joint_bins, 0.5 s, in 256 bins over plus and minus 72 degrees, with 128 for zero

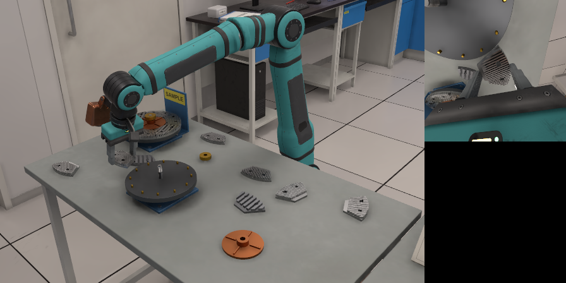R joints 21 6 97 -15 76 86, 657 -284 96, -6 -25 -97, 97 -23 0, 62. Camera 1467 632 753, -72 -52 -46, -57 82 -4

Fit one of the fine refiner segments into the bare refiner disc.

120 133 122 130 140 169 118
